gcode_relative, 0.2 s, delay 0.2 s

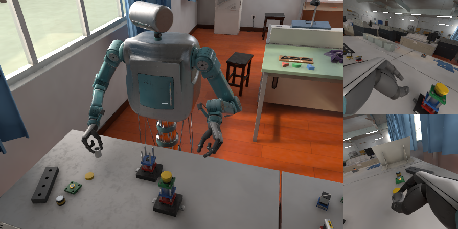R 428 -218 881, 42 71 -56, 86 -50 0, 16, tips 15 25 124, 15 67 125, 6 44 67. L 454 332 1019, 64 -45 -62, -58 -82 0, 11, tips 15 -28 124, 15 -66 125, 6 -44 74. Base. Camera 1293 508 1770, -78 -29 -55, -32 95 -4

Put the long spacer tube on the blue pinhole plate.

T1 G91 G1 X0.0 Y0.0 Z0.0 A0.0 B0.0 C0.0 S1.2
T1 M100 (middle) 0.0 0.0 -1.2
T2 G91 G1 X0.0 Y0.0 Z0.0 A0.0 B0.0 C0.0 S11.9
